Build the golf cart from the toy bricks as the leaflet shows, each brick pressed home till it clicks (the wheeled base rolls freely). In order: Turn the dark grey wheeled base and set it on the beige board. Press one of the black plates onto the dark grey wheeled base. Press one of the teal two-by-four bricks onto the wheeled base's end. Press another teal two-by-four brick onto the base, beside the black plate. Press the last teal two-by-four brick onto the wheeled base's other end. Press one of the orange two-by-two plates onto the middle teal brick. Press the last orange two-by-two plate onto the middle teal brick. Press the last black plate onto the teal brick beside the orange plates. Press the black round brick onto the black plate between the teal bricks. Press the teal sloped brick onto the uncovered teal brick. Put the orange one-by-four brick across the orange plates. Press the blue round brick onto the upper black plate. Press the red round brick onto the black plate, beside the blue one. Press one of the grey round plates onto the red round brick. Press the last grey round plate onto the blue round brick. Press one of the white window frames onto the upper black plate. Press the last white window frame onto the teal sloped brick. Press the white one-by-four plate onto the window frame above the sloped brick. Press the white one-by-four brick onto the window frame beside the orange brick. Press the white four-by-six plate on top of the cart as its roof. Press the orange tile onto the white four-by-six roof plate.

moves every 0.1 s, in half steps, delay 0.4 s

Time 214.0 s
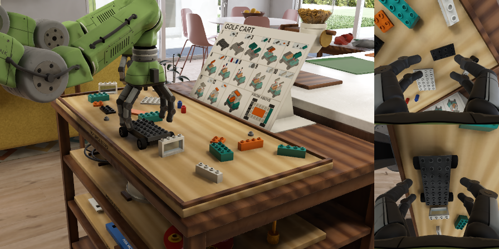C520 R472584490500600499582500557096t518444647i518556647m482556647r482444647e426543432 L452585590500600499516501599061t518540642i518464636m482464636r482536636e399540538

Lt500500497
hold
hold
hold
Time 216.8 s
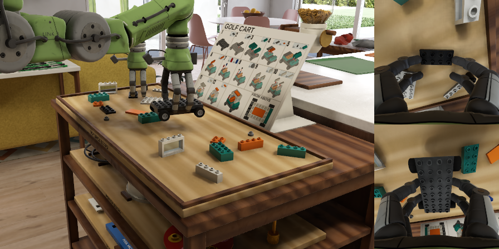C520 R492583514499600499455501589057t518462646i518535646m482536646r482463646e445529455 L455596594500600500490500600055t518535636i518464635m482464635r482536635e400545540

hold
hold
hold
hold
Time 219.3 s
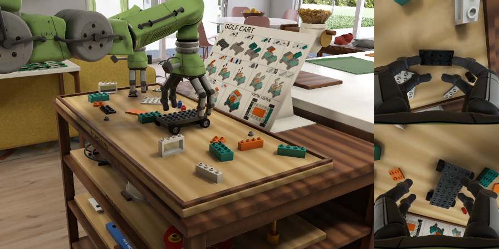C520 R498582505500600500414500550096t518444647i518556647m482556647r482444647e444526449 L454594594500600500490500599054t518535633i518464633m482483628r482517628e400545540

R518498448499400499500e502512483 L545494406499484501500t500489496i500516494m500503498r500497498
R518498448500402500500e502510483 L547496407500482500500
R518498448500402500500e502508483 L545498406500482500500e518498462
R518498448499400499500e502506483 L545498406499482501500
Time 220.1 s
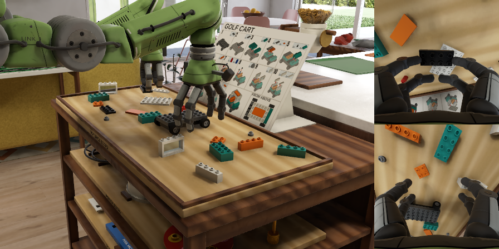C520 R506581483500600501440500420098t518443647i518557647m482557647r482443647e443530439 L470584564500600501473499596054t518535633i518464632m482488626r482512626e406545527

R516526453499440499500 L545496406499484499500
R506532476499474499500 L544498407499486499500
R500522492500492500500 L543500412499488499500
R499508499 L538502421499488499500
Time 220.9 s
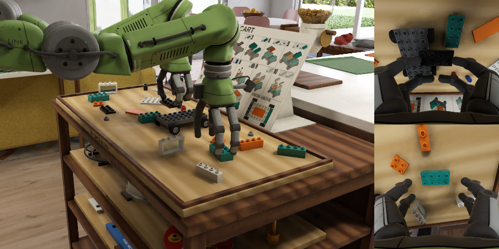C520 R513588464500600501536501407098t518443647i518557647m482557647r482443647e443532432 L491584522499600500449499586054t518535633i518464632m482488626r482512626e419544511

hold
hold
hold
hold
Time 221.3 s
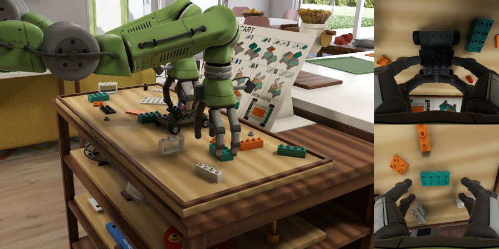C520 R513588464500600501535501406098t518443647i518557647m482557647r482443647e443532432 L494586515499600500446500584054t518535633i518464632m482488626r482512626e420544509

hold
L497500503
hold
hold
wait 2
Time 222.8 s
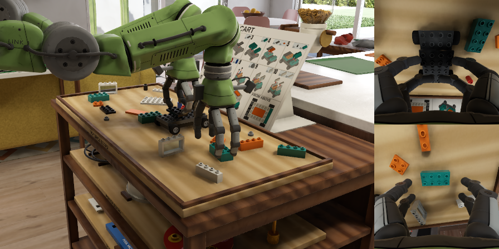C520 R513588464500600500535501406098t518443647i518557647m482557647r482443647e443532432 L494586516500600500446500584054t518535633i518464632m482488626r482512626e420544509

L495500506
L496502504
L497504500
Re506522503 L496510499e500498500
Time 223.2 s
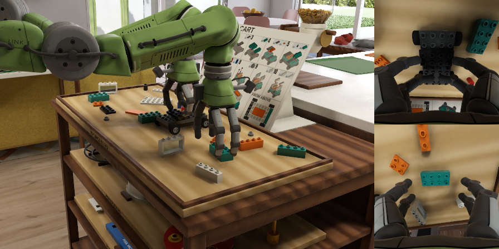C520 R513588464500600500535501406098t518443647i518557647m482557647r482443647e443532432 L494588515499600500445500584054t518535633i518464632m482488626r482512626e420545509

L494518497
L491524498
L490530499500500500500
L490534499
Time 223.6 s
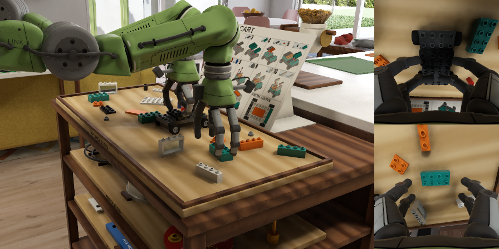C520 R513588464500600500535501406098t518443647i518557647m482557647r482443647e443532432 L494588516500600500445500584054t518535632i518464632m482488626r482512626e420545509

L490534499t500491499i500513499m500498502r500502502
R501500501 L490532499t500493500i500510500m500495503r500505503
L490532499
hold
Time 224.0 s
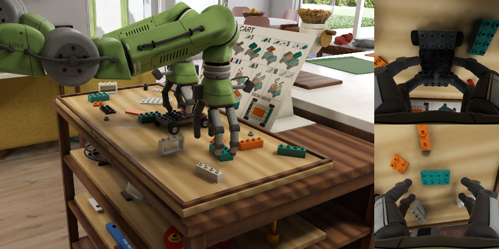C520 R513588464500600501535501406098t518443647i518557647m482557647r482443647e443535432 L494590516500600500445500584055t518535630i518464630m482488626r482512626e419545509

hold
hold
hold
hold
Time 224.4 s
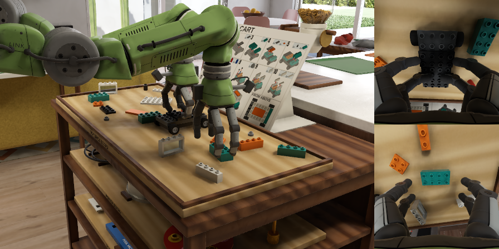C520 R513588464500600501535501406098t518443647i518557647m482557647r482443647e444535432 L494590516500600499445501584056t518535629i518464629m482484628r482516628e419545509

hold
Rt500502500m500499500 L490526499t500493501i500509501
R500508503t500509500i500495500m500494500r500506500 L493520499t500497501i500505501
R499516504t500514500i500489500m500488500r500511500 L494512500t500501500i500500501
R499518504t500511500m500488500r500512500 L497504500t500501501i500499502m500499500r500501500
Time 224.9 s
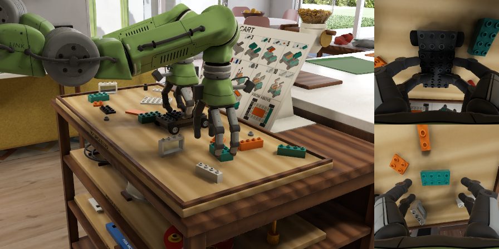C520 R513588464500600501535501406098t518443647i518557647m482557647r482443647e444535432 L494590516500600499445501584056t518536629i518464629m482484629r482516628e419545509

R497516503i500489500m500488500r500512500 L500498500t500501502i500498503m500498500r500502500
R496514502t500502500i500489500m500488500r500512500 L497496500t500502504i500497505m500497500r500503500
R496510499499500499500t500502500i500489500m500488500r500512500 L496494499t500503506i500496506m500496500r500504500
R496504499t500505500i500488500m500488500r500512500 L496486499t500505509i500496508m500488501r500512501
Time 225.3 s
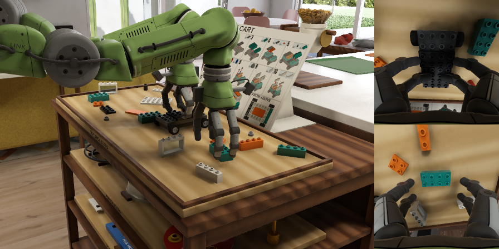C520 R513590464500600500535500406086t518451647i518553647m482552647r482448647e444535432 L494590516500600499445501584056t518536630i518464629m482484629r482516629e419545509

Rt500508500i500488500m500488500r500512500 L494474500t500503508i500499506m500484506r500516506
Rt500512500i500492500m500494500r500511500 L485468511500496500500t500500504i500503502m500486506
Rt500499500i500501499m500495500r500505500 L471472525500490500500t500498500i500506498r500508505
Rt500505499i500490498m500493498r500507498 L448480545500478500500t500495496i500505496
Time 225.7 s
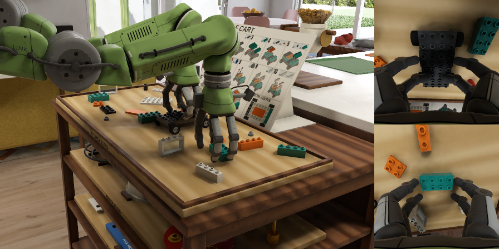C520 R513593464500600500535500406067t518457647i518540647m482537647r482462647e443537432 L494590516500600500446500584062t518539633i518460634m482481629r482519629e419545509

R497496500t500517496i500470491m500476491r500522491 L428486561500468500500t500496496m500499501
R496478502t500531492i500456483m500463482r500536482 L420490570500460500500t500496496r500501500
R495456506500498500500t500535490i500452479m500464481r500535481 L417492573499452501500
R480444522500496500500t500537488i500451478m500477488r500523488 L415492572500446503500
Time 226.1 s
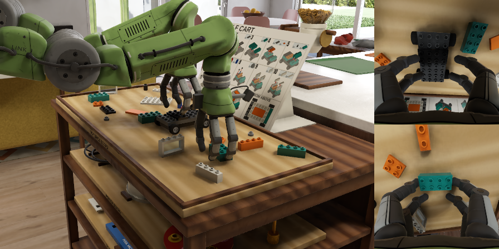C520 R513593464500600500535500406060t518461647i518537648m482528647r482474647e443537432 L492584518500600500443500582064t518541640i518461638m482466634r482534634e418544510

R462442544500494500500r500520490 L415492572500444503500i500501500
R448458563500492500500e487494518 L417492573500440503500
R437478575500488500500r500521488e485506522 L417494573500438503500
R433492579499486501500 L417494573500438503500
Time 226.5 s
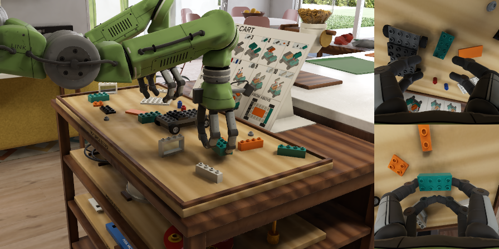C520 R513589465500600500536500407057t518461647i518534646m482505638r482495638e443535432 L476582532501600500422501563056t518535636i518464635m482465635r482535635e406548514

R434494581499486501500 L418494572501438501500
R434494581501486501500 L418494571501440501500
R434494578501486501500 L417494570500442503500
R437496575501488501500 L417492570500444503500
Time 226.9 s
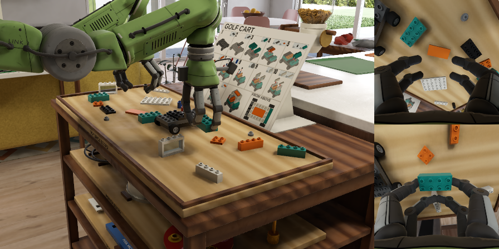C520 R501580479501600500543499410056t518461646i518534646m482505640r482495640e439533436 L457580549501600500402501519055t518535635i518465635m482465635r482536635e390545518

R442500569501490501500 L418492572501450501500
R458508549 L420494570501456501500
R476514527 L425500564501464501500
R491510510 L444510546501476501500
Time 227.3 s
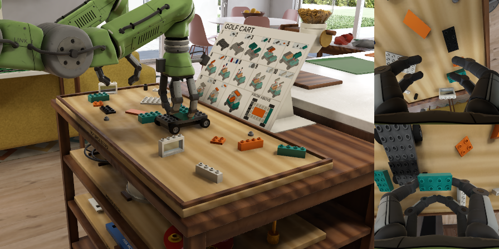C520 R487579496500600499552499414056t518461646i518534646m482505640r482495640e436533442 L439578564500600499403500476055t518535635i518465635m482465635r482536635e382543519

R496504502 L464518527501486501500
L484514512
hold
L500498497
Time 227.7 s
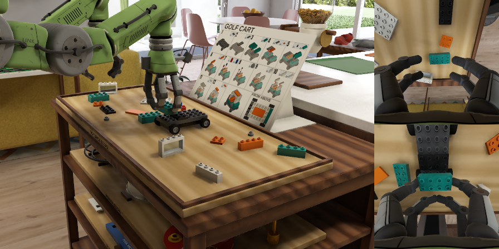C520 R480581506500600499555499416056t518461646i518534646m482505640r482495640e435534445 L425578577501600500413500450055t518535635i518465635m482465635r482536635e379543522

hold
hold
hold
L500498497
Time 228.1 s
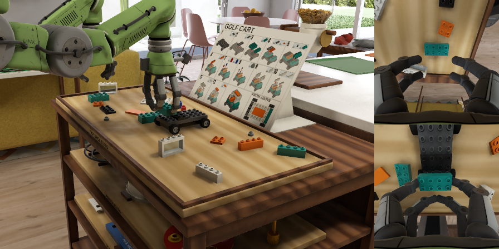C520 R480581506500600500555500416056t518461646i518534646m482505640r482495640e435534445 L420581581500600500417500445055t518535635i518465635m482465635r482536635e378545523

L501498496
hold
hold
hold
Lt500502502i500498502m500498502r500502502
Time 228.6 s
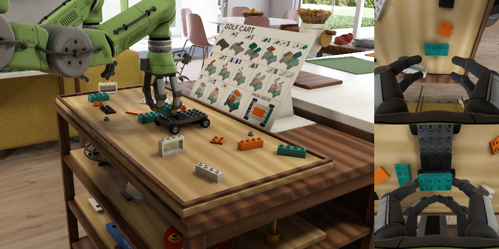C520 R480581506500600500555500416056t518461646i518534646m482505640r482495640e435534445 L420580581500600500416500445055t518535635i518465635m482465635r482536635e378545523

Lt500511507i500490507m500490507r500510507
Lt500524512i500476512m500476512r500524512
Lt500528510i500472510m500472510r500528510
Lt500525505i500475505m500475505r500524505
Lt500515500i500483500m500483500r500517500
Rm500480488 Lt500509499
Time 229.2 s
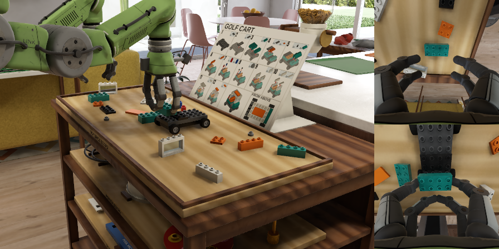C520 R480581506500600500555500416056t518461646i518534646m482505640r482495640e435534445 L420580581500600500416500445067t518542640i518459640m482459640r482542640e378545523

Rm500481488r500520487
Rr500519487 Lr500501500
R500500497 L500502497t500493500i500504500m500503500r500496500
R501500496r500519488 L498516496t500487500i500509500m500509500r500490500
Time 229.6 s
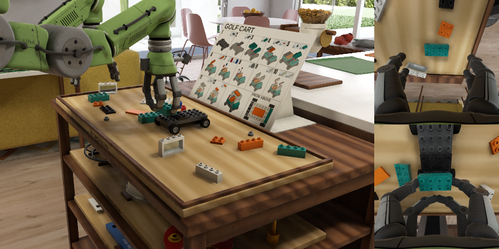C520 R480581506500600500555500416056t518461646i518534646m482505640r482495640e435534445 L420580581500600500416500445126t518571647i518428647m482428647r482572647e378545523

R504502496m500480487 L498528496i500512500m500512500r500488500e497514497
R503510497r500520488 L499532499t500491500i500511500m500511500r500488500e495508493
R500514497m500481487 L499528499t500494500i500504500m500509500r500495500e495504493
R500512497m500479488 L499516499i500504500m500504500r500495500
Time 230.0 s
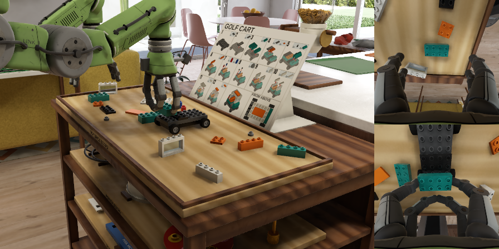C520 R480581506500600500555500416056t518461646i518534646m482505640r482495639e435534445 L421582581500600500416500445121t518567647i518430647m482430647r482570647e378547522

R500506497 L500506497t500502500i500502500m500501500r500498500
R500504497 Lt500497501i500517501m500514501r500483501
R501504496 Lt500502500i500502500m500501500r500499500
R500502500 Lt500496500i500506500m500505500r500494500
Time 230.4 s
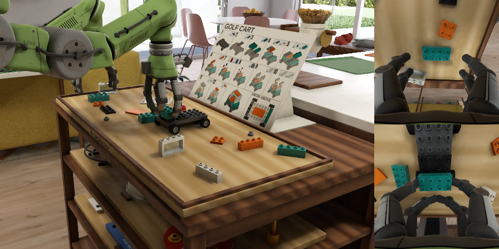C520 R480584506500600500555500416056t518461646i518534646m482505639r482495640e435535445 L420588581500600500416500445103t518558647i518439647m482441647r482560647e377548521

R497502503 Lt500500499i500494499m500494499r500507499
R497504500 L499498499
R500506497
R498512496500500500500 Lr500502500
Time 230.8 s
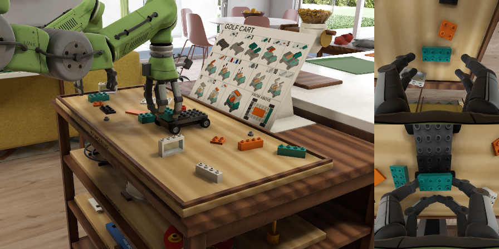C520 R481584506500600500555500416056t518461646i518534646m482505640r482495640e435536445 L421588581500600500416500445094t518557648i518448647m482448648r482552647e377548521

R497518494
R495524493
R495530490
R495534490
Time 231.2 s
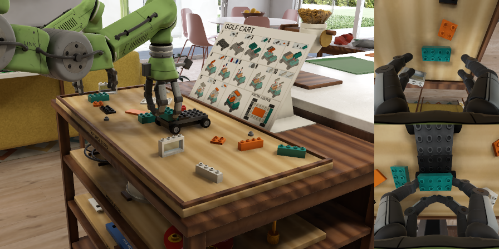C520 R481585506500600500555500416056t518462646i518534646m482505640r482495640e435536445 L420588581500600500416500445097t518557647i518444647m482443647r482557647e377548521

R495536490
hold
hold
R498524496
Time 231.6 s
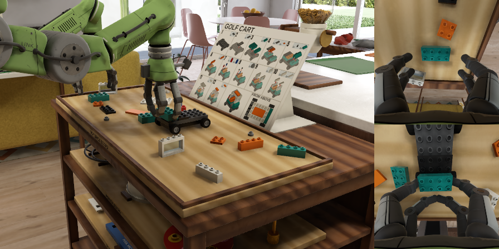C520 R480585506502600502555501416056t518462646i518534646m482505640r482495640e435538444 L420588580500600500416500445097t518557647i518443647m482443647r482557647e377548521

hold
hold
hold
hold
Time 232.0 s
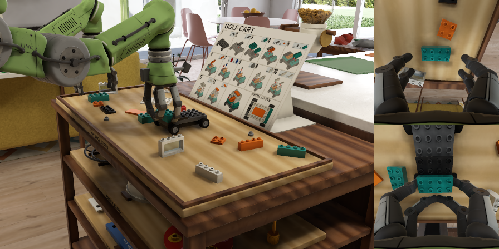C520 R480587506502600501555500416056t518462646i518534646m482505640r482495640e434539444 L420588581500600500416500445097t518557647i518443647m482443647r482557647e377548521

hold
R498514496t500533491i500455482m500481489r500519489 L501506499t500498500i500501500m500501500r500499500
R500508497t500515498i500478496m500491496r500509496 L501514501t500492500i500507500m500506500r500493500
R500504497t500499500i500500501m500500501r500501500 L501518501t500487500i500512500m500512500r500488500
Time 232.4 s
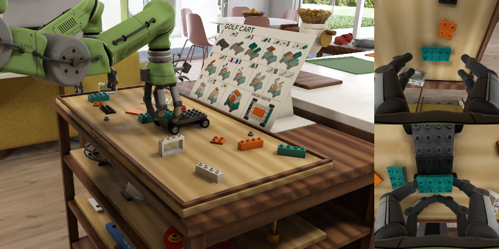C520 R480587506502600501555500416056t518462646i518534646m482505640r482495640e434538444 L420588581500600500416500445097t518557647i518443647m482443647r482557647e377548521

R500500497i500501500m500501500r500499500 L499518499t500490500i500512500m500512500r500488500
R499500499t500499500i500501500m500501500r500499500 L498514496t500494500i500512500m500512500r500488500
Rt500499500i500501500m500501499r500498499 L498508496t500497500i500512500m500512500r500488500
Rt500497500i500503500m500503500r500497500 L499504499t500497500i500512500m500512500r500488500
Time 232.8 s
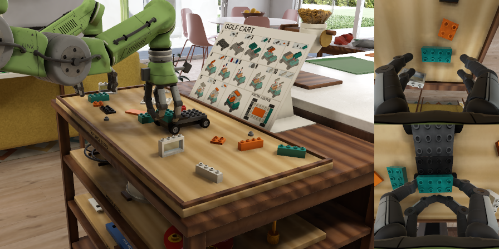C520 R480587506501600501555500416057t518461646i518534646m482505640r482494640e435538444 L421590581500600500416500445090t518552647i518447647m482446647r482554647e377549521

Rt500490500i500509500m500519504r500481504 L499502499t500495500i500512500m500512500r500488500
Rt500486501i500517500m500533506r500467506 Lt500492500i500512500m500512500r500488500
R500496497t500483501i500518500m500540505r500461505 Lt500495500i500507499m500507499r500493499
R501478496500502500500t500486500i500516500m500534502r500467502 Lt500482497i500525493m500522493r500478493
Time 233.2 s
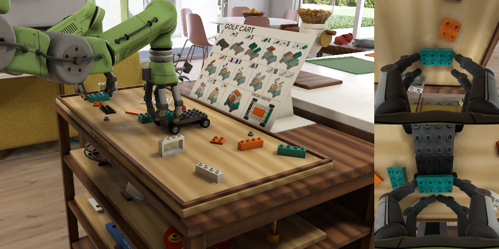C520 R480587506500600500555500416062t518458646i518537646m482507641r482492640e435538445 L421593581500600500416500445066t518543647i518461647m482461647r482539647e377551521

R501458490500512500500t500492500i500508500r500479500 L500496497t500469492i500540483m500534484r500466484
R503450473500546500500t500498500i500502500m500511500 L500478497t500465490i500545480m500535483r500465483
R507456457500582500500t500502500i500499500r500495500 L504456493500502500500t500461488i500549477m500526487r500475487
R508468450500600500500t500504500m500502500 L524442476500510500500m500517492r500483492
